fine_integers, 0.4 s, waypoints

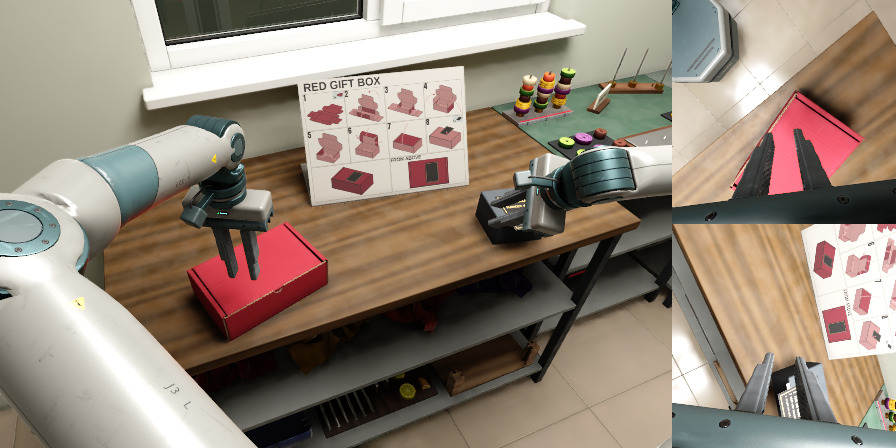R 583 -308 155, 63 -5 -77, 62 -56 55, 30. L 685 181 145, -1 -2 -100, 60 80 -3, 28. Base. Camera 116 296 751, 66 -35 -67, -47 -88 0
58347,-30751,15486,23657,12239,8041,2970,68504,18115,14463,-9925,-29748,422,2826,0,0,0

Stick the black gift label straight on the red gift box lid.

54505,-42294,12986,18337,15162,10351,2970,71649,18714,14963,-4593,-31234,217,2825,77,-29,-2
